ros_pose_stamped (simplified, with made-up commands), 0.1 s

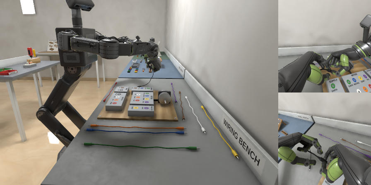R 519 -6 166, -49 57 -66, 87 31 -38, 0, tips 19 35 106, 20 56 107, 6 45 63, -10 43 56, -22 42 51. L 521 20 199, 6 -70 -72, -100 -4 -4, 23, tips 15 -28 125, 24 -65 125, 6 -65 125, -10 -41 66, -22 -39 60. Base. Camera 516 -1204 407, -6 94 -33, 100 6 0
right_pose: {position: {x: 0.5187, y: -0.0061, z: 0.1660}, orientation: {x: -0.582, y: -0.702, z: -0.068, w: 0.405}}
right_gripper: {position: 0.0003}
right_thumb: {thumb_x: 0.0192, thumb_y: 0.0354, thumb_z: 0.1060}
right_index: {index_x: 0.0198, index_y: 0.0564, index_z: 0.1074}
right_middle: {middle_x: 0.0064, middle_y: 0.0452, middle_z: 0.0625}
right_ring: {ring_x: -0.0099, ring_y: 0.0425, ring_z: 0.0560}
right_little: {little_x: -0.0218, little_y: 0.0417, little_z: 0.0511}
left_pose: {position: {x: 0.5211, y: 0.0202, z: 0.1988}, orientation: {x: 0.662, y: -0.648, z: 0.285, w: 0.246}}
left_gripper: {position: 0.0226}
left_thumb: {thumb_x: 0.0151, thumb_y: -0.0279, thumb_z: 0.1246}
left_index: {index_x: 0.0236, index_y: -0.0654, index_z: 0.1253}
left_middle: {middle_x: 0.0060, middle_y: -0.0655, middle_z: 0.1250}
left_ring: {ring_x: -0.0100, ring_y: -0.0407, ring_z: 0.0662}
left_little: {little_x: -0.0215, little_y: -0.0387, little_z: 0.0597}
base: {forward: 0.0000, left: 0.0000, turn_left: 0.000}

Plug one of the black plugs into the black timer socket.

right_pose: {position: {x: 0.5178, y: -0.0050, z: 0.1669}, orientation: {x: -0.582, y: -0.702, z: -0.069, w: 0.405}}
right_gripper: {position: 0.0000}
right_thumb: {thumb_x: 0.0200, thumb_y: 0.0454, thumb_z: 0.1009}
right_index: {index_x: 0.0206, index_y: 0.0482, index_z: 0.1032}
right_middle: {middle_x: 0.0064, middle_y: 0.0452, middle_z: 0.0624}
right_ring: {ring_x: -0.0100, ring_y: 0.0427, ring_z: 0.0557}
right_little: {little_x: -0.0211, little_y: 0.0410, little_z: 0.0510}
left_pose: {position: {x: 0.5193, y: 0.0202, z: 0.1996}, orientation: {x: 0.662, y: -0.648, z: 0.285, w: 0.246}}
left_gripper: {position: 0.0221}
left_thumb: {thumb_x: 0.0152, thumb_y: -0.0279, thumb_z: 0.1246}
left_index: {index_x: 0.0228, index_y: -0.0652, index_z: 0.1255}
left_middle: {middle_x: 0.0068, middle_y: -0.0651, middle_z: 0.1255}
left_little: {little_x: -0.0213, little_y: -0.0386, little_z: 0.0597}
